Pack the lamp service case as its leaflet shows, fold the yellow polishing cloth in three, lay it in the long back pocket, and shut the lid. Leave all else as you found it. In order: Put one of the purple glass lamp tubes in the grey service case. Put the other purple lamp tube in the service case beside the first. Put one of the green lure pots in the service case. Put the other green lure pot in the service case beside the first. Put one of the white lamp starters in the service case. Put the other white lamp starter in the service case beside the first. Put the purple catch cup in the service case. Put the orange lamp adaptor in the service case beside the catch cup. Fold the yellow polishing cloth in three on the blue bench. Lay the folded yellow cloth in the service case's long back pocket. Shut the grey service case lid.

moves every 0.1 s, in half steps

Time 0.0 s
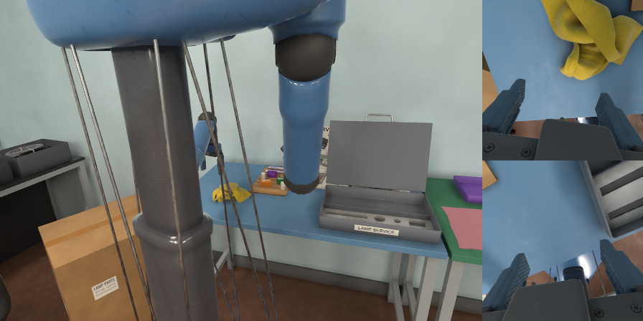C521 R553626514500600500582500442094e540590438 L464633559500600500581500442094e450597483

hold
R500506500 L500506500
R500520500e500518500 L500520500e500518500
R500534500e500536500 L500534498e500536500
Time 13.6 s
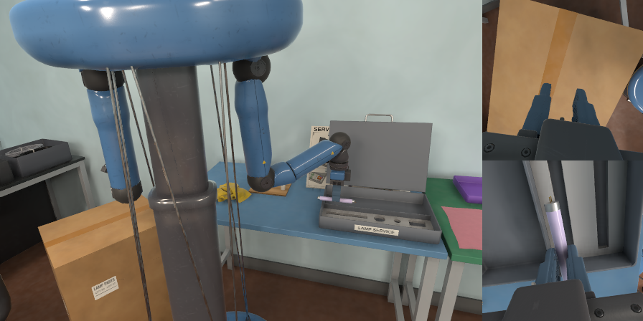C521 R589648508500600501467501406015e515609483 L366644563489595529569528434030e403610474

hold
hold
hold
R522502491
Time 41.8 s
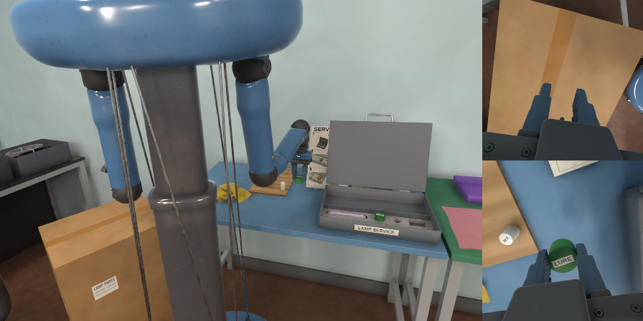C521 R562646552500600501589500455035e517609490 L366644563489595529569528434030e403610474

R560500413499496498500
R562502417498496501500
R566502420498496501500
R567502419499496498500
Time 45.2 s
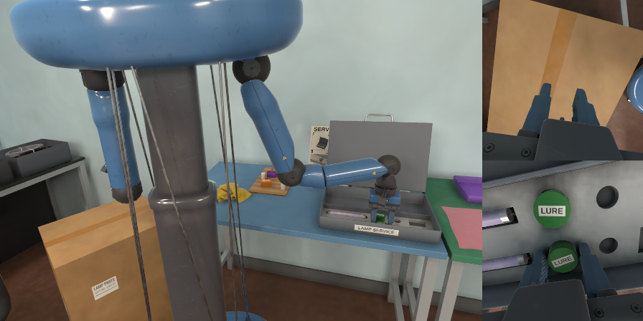C521 R620661480500600500594500466043e540605481 L366644563489595529569528434030e403610474

hold
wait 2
R500472500
R497444504500500500496
R482438522
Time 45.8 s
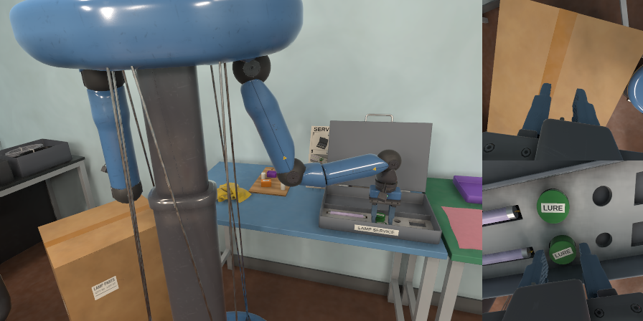C521 R620655480501600500594499466043e540605481 L366644563489595529569528434030e403610474

R461448543
R444470563
R436492575
R432502580
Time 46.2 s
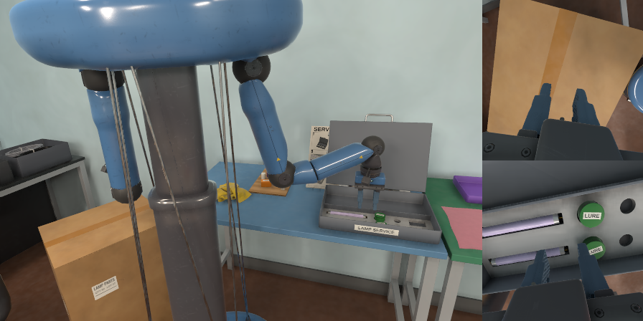C521 R609648493501600500594499466039e531607484 L366644563489595529569528434030e403610474

R432502580
R432502580
R432502580
R432502580
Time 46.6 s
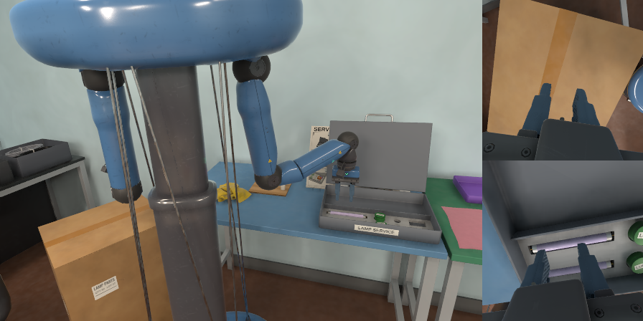C521 R594648510501600500594499466039e520609485 L366644563489595529569528434030e403610474

R433504581
R433504581
R432502580
R432502580
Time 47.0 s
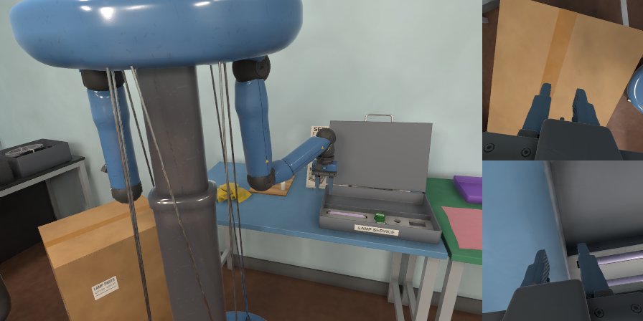C521 R579649528501600499594499467039e514609484 L366644563489595529569528434030e403610474

R434502580
R433502581
R433502581
R433502581
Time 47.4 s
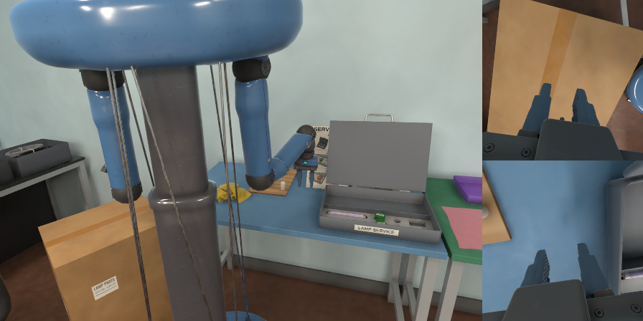C521 R564649546501600500594499467039e514609486 L366644563489595529569528434030e403610474

R433502581
R434502579
R438502574
R452502561
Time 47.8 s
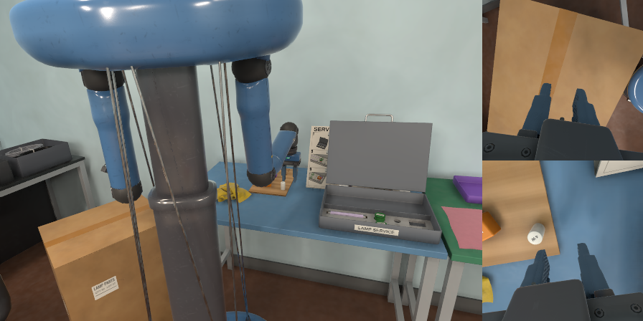C521 R549650563501600500594499467039e516609492 L366644563489595529569528434030e403610474

R465500543
R480500523
hold
R500500500501500502500
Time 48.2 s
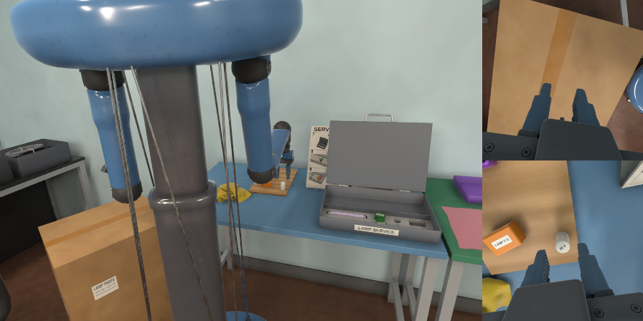C521 R544650569500600500594500466039e516608496 L366644563489595529569528434030e403610474

hold
R500502500
R500520500
R500538500
